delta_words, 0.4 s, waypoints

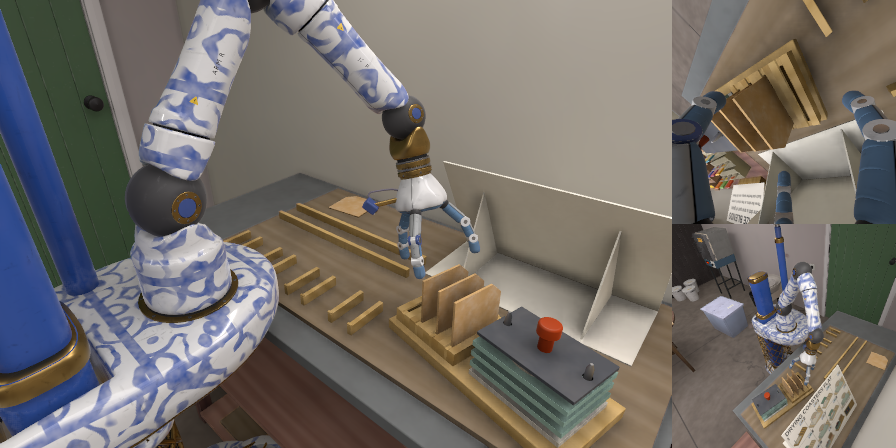R 158 428 663, 20 93 -31, 46 19 87, 138, tips 0 -76 146, 67 38 147, -67 39 147. Base. Camera 1360, -2 47 88, 100 4 0

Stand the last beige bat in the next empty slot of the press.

R left 23 down 4 away 71 tipnear 1 ccw 10 tipleft 5 close 10t500503501i495497500m505497501 B500500500
